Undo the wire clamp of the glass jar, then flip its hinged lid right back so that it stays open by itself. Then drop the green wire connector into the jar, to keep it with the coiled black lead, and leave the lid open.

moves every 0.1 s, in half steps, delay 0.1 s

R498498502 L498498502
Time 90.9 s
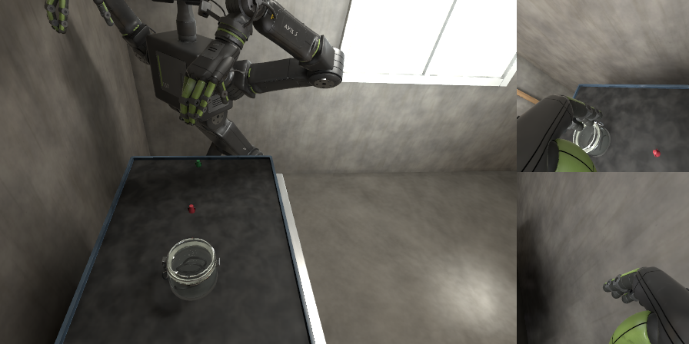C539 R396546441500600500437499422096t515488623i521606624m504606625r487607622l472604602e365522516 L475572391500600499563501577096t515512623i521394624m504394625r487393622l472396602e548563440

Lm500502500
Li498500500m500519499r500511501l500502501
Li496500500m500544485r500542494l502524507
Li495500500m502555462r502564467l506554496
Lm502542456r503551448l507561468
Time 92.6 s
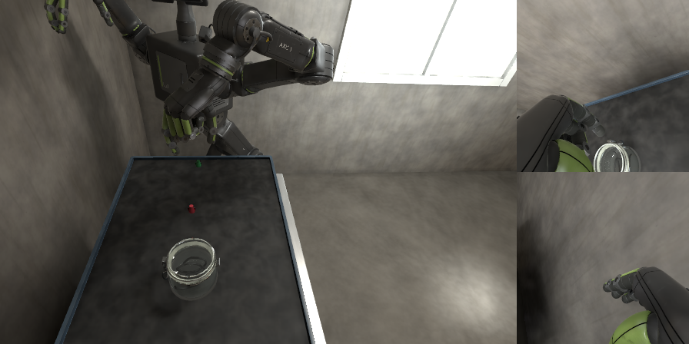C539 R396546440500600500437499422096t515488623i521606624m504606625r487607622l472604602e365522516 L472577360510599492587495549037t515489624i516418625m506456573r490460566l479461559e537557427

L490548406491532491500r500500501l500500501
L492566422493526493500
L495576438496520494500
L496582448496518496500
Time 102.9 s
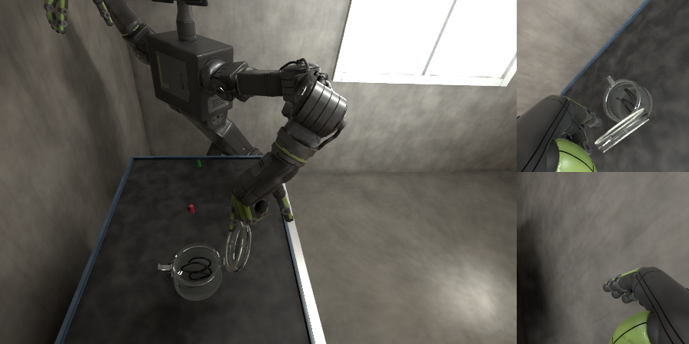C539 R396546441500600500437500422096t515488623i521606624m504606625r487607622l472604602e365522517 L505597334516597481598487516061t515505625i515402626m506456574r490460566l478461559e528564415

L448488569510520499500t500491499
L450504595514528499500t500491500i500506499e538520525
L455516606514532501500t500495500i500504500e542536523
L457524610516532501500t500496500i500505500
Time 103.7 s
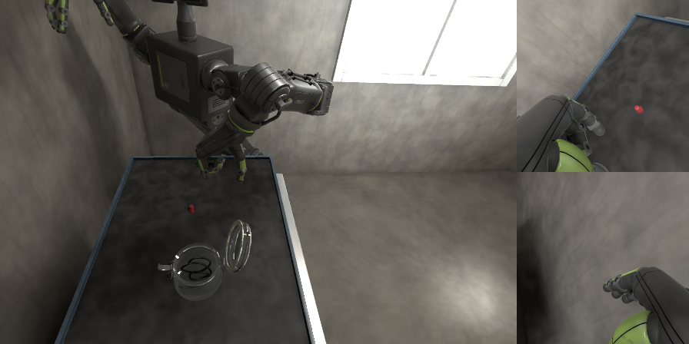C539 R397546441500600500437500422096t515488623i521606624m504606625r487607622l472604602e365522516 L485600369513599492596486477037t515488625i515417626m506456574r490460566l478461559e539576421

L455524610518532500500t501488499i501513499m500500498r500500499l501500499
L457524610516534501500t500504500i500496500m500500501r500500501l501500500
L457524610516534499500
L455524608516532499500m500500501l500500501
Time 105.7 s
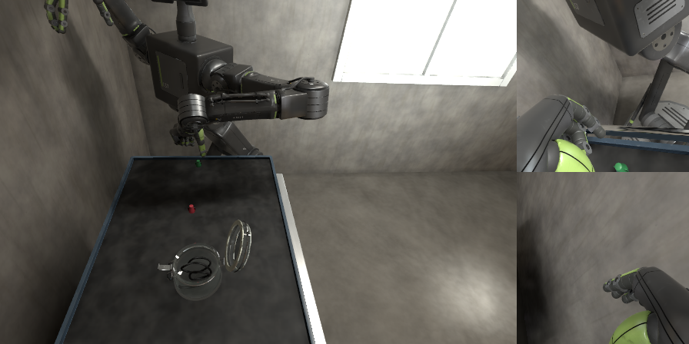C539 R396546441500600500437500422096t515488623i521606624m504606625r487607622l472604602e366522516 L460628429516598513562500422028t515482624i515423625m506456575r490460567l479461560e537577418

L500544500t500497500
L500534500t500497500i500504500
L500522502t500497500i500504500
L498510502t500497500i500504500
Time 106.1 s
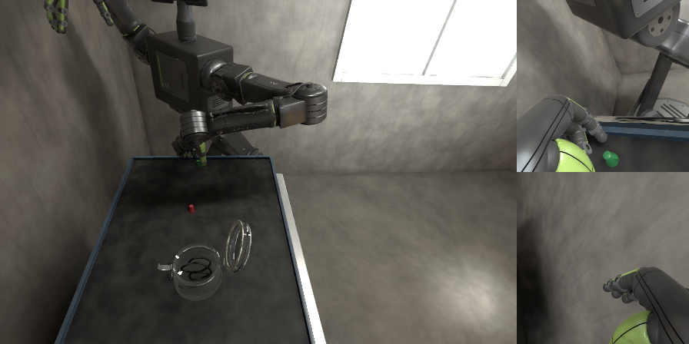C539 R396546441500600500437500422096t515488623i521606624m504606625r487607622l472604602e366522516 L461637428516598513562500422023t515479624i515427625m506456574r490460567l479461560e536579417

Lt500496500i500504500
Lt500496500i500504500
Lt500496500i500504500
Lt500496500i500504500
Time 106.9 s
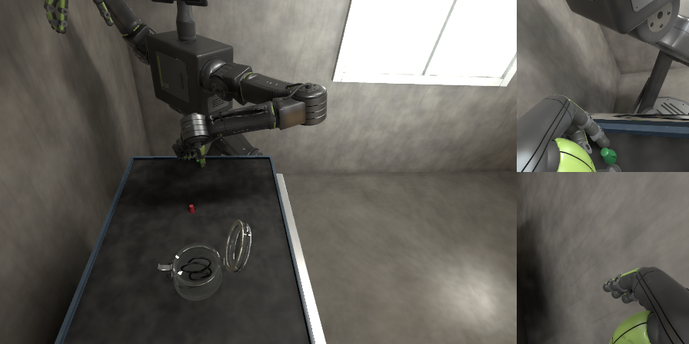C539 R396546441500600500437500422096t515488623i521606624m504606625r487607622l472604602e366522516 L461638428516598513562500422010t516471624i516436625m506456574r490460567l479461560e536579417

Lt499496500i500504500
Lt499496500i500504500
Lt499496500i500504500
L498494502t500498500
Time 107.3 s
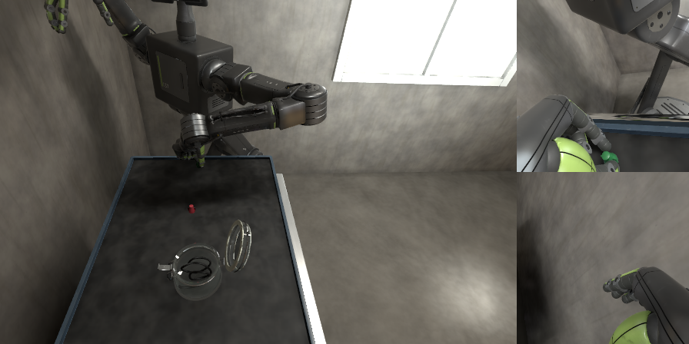C539 R396546441500600500437500422096t515488623i521606624m504606625r487607622l472604602e366522516 L461638428516598513562500422003t515466624i516441625m506456574r490460567l479461560e536579417

L498474502t501496499i501504499m500500499r500500499
L498448502t501492497i501508497m500500497r500500497l500500497
L500424500t501490496i502510496l501500497
L501412492498496500500t501489496i502511496m500500497r500500497
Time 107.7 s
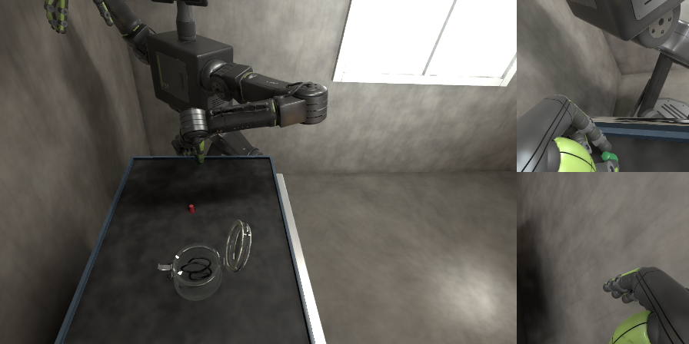C539 R396546441500600500437500422096t515488623i521606624m504606625r487607622l472604602e366522516 L460633428516598513562500422001t515465624i516442625m506456573r490460566l479461559e536578418

L507426459496486500500t501488496m500500497r500500497l501499498
L514452425494476502500t501487496i502512496m500500497r500500497l501500498
L518476400490470503500t501486496i502513495m500500497r500500497l500500498
L521490390490466503500m500500497r500500497l500500498
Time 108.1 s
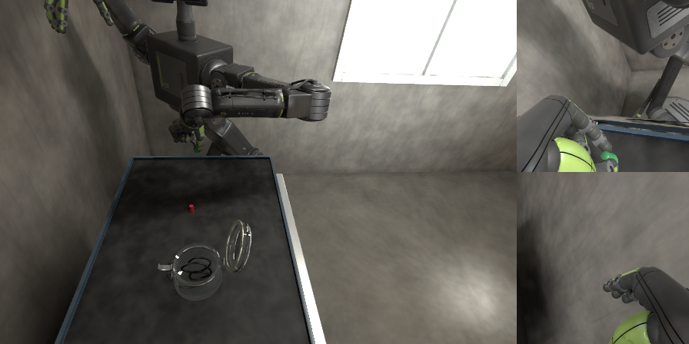C539 R396546441500600500437499422096t515488623i521606624m504606625r487607622l472604602e366522516 L462618419513598512570499428000t515464624i517443625m506456569r490460562l479460556e538580419

L521496388490464503500i502514495m500500497l500500498
L519498388488464503500m500500497r500499497l500499498
L519496390486464501500
L519496390486464501500m500500497l500499498
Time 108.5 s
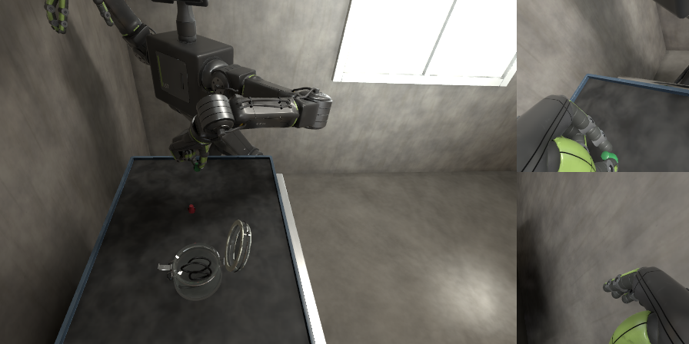C539 R396546440500600500437500422096t515488623i521606624m504606625r487607622l472604602e365522516 L466616395508599508586498449000t515464624i517443625m506456566r490460559l479460553e539583419

L521496388488464503500
L521498386488466503500t502486495m500499498r499499499l500499499
L521498386486466503500
L519496386486464503500
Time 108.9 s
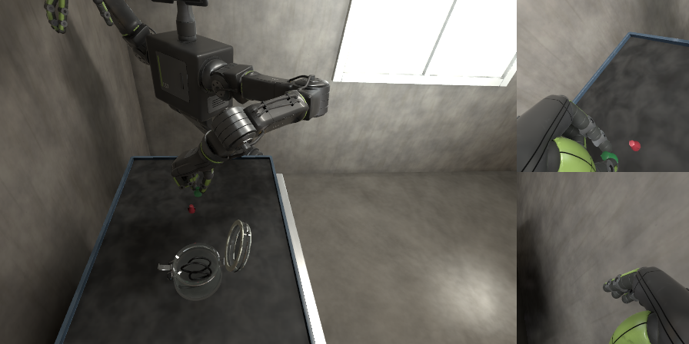C539 R396546441500600500437499422096t515488623i521606624m504606625r487607622l472604602e365522517 L471616371504600502596497473000t515464624i517443625m506456563r490459557l478459551e536573418

L519496388486464503500r500498499
L519496388486464503500
L519502394488466503500
L516512406488470501500e457508465
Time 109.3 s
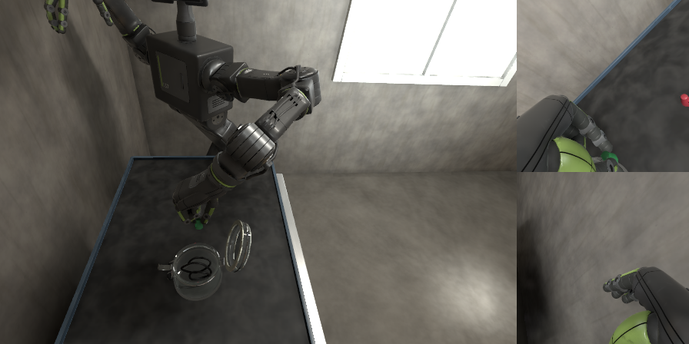C539 R396546441500600500437499422096t515488623i521606624m504606625r487607622l472604602e365522517 L475615346501600495600499499000t515464624i517443625m506455563r490457556l478458551e527567413

L511532437490480501500
L506546473494490500500
L501544494
L500532502
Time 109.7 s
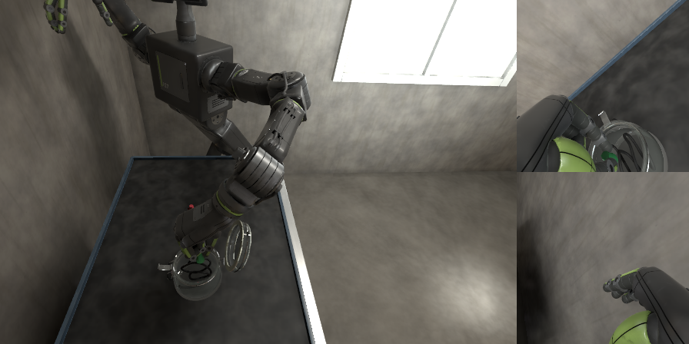C539 R396546440500600500437500422096t515488623i521606624m504606625r487607622l472604602e365522517 L477621331501600490599500514000t515464624i517443625m506455563r490457556l478458551e521570408

L500518504
hold
hold
Lt503487496
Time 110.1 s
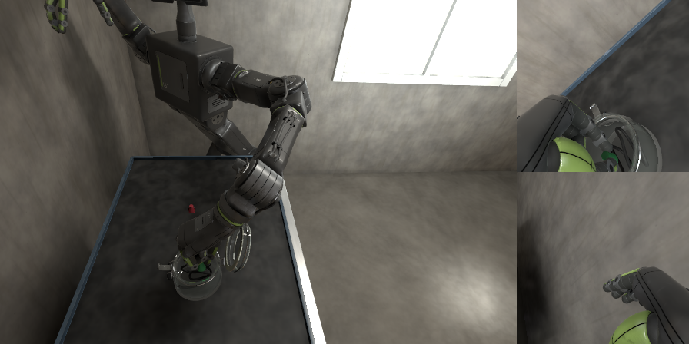C539 R396546441500600500437499422096t515488623i521606624m504606625r487607622l472604602e365522517 L477626331501599489599500515000t515464624i517443625m506455563r490457556l478458551e522571408

Lt502490497i501510496
L498496504t500497499i500504499
L498494504t499501500i500499500
L500492504t499503500i500497500
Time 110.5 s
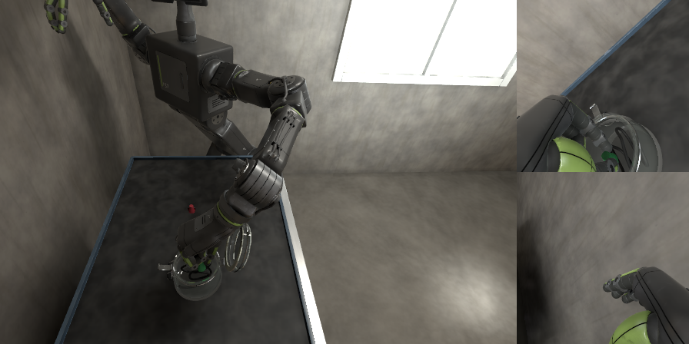C539 R396546441500600500437500422096t515488623i521606624m504606625r487607622l472604602e365522517 L477626331501599489599500515001t516464624i516443625m506455563r490457556l478458551e522571408

L500488504t500505500i500495500
L500470504t500514500i499485500m500501505r500502503l501502502
L500450506t500512500i499488500m500501504r500503504l501503503
L502426520t500508500m500501508r500502506l500501504
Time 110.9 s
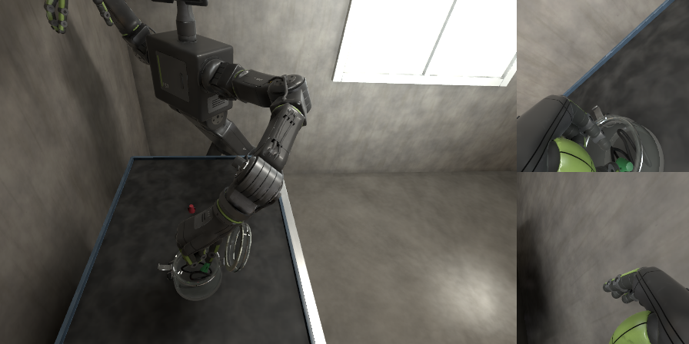C539 R396546441500600500437500422096t515488623i521606624m504606625r487607622l472604602e365522517 L477623331501599489599500515010t515471624i516436626m506455564r490457557l478459551e522570408

L503412542m500501507l500501503
L510412569m500500506r500500503e555502540
L513420589r500500502l500500502e568530544
L513436585m500500502r500500502
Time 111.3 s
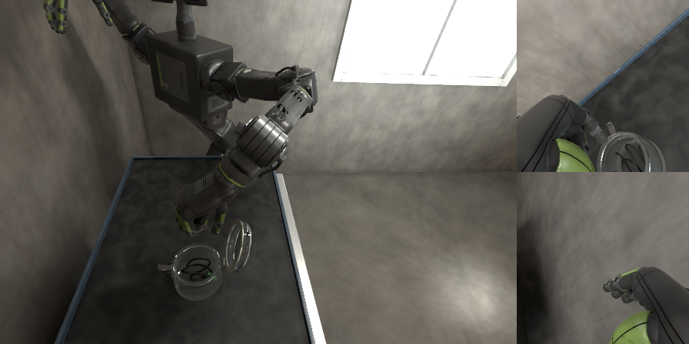C539 R396546441500600500437500422096t515488623i521606624m504606625r487607622l472604602e365522517 L478607339501599489599500515022t515479624i516428625m506457572r490460562l478461556e529568414

L510450571r500500502l501500502
L505470542r500500502l501500502
L499488516r500500502
Ll500500502
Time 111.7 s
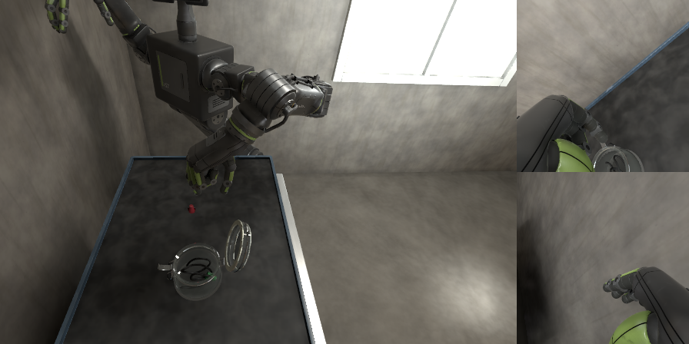C539 R397546441500600500437500422096t515488623i521606624m504606625r487607622l472604602e365522517 L481596353501599489599501515022t515479624i516428625m506457574r490460565l479461558e538576419

Ll500500501
hold
hold
hold
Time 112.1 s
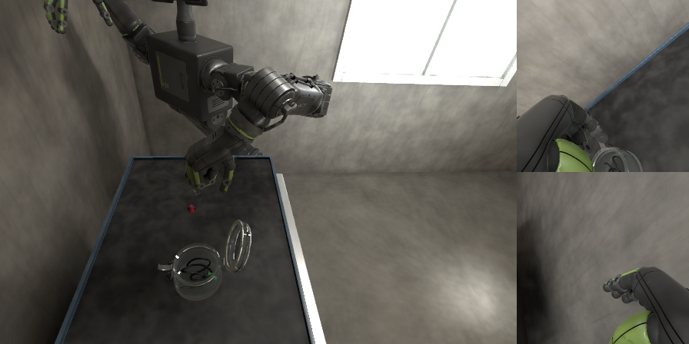C539 R396546441500600500437500422096t515488623i521606624m504606625r487607622l472604602e365522516 L481596353501599489599500515022t515479624i516428625m506457574r490460566l479461559e537575419

hold
hold
hold
hold
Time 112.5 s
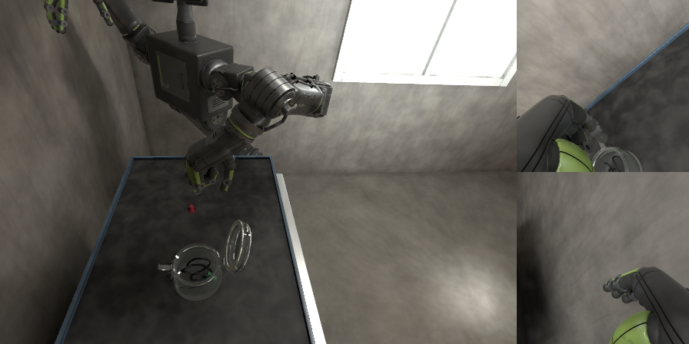C539 R396546441500600500437500422096t515488623i521606624m504606625r487607622l472604602e365522517 L481596353501599489599500515022t515479624i516428625m506457574r490460566l479461559e537575419

hold
hold
hold
hold
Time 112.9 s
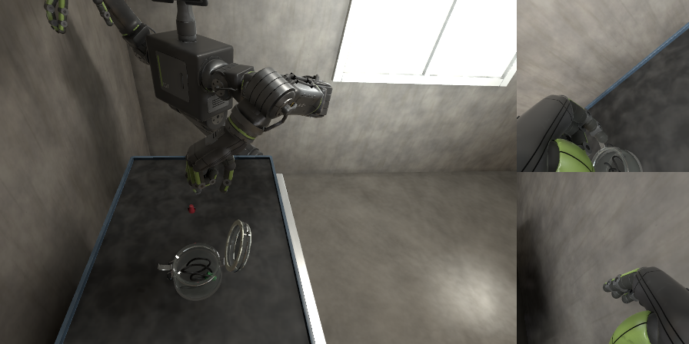C539 R396546441500600500437500422096t515488623i521606624m504606625r487607622l472604602e365522517 L481596353501599489599500515022t515479624i516428625m506457574r490460566l479461559e537575419

done
